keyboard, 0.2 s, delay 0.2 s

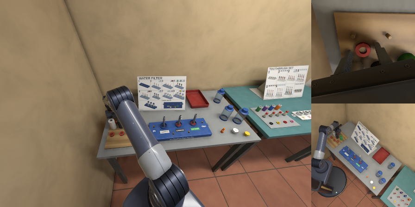R -313 717 587, 1 100 0, 91 0 41, 54. Base. Camera 731, 0 67 74, 100 0 0

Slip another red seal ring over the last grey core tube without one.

> x54
